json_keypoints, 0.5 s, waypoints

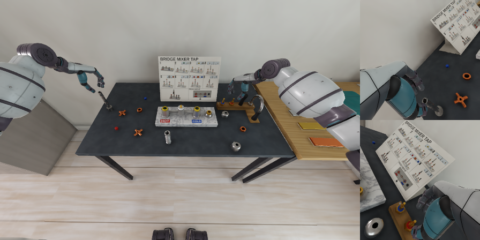R 824 -349 902, 0 -1 -100, 86 51 0, 47, tips 22 24 153, 33 92 155, 9 92 155. L 784 503 975, 0 0 -100, -93 36 0, 34, tips 21 -31 153, 34 -85 155, 9 -85 154. Base. Head 1 52. Camera 203 1 1408, 62 1 -78, 2 -100 0
{"right": {"points": [823.8, -347.9, 1021.7, 794.9, -365.6, 901.8, 852.5, -331.5, 901.6], "thumb": [21.6, 24.2, 153.4], "index": [33.4, 91.6, 154.7], "middle": [8.6, 91.5, 154.7]}, "left": {"points": [784.2, 502.4, 1095.5, 759.0, 512.4, 975.5, 809.4, 492.9, 975.5], "thumb": [21.4, -30.9, 153.1], "index": [33.6, -85.3, 154.5], "middle": [8.7, -85.3, 154.2]}, "base": [0.0, 0.0, 0.000], "head": [0.017, 0.901]}

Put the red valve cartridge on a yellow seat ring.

{"right": {"points": [824.5, -348.9, 950.0, 795.9, -366.8, 830.1, 853.0, -332.4, 829.9], "thumb": [21.6, 24.5, 153.4], "index": [33.5, 91.5, 154.7], "middle": [8.6, 92.1, 154.7]}, "left": {"points": [784.3, 502.3, 1095.0, 758.9, 512.4, 975.1, 809.5, 492.8, 975.0], "thumb": [21.7, -31.2, 153.2], "index": [33.4, -84.7, 154.5], "middle": [8.7, -84.7, 154.4]}, "base": [0.1, -0.1, 0.000]}
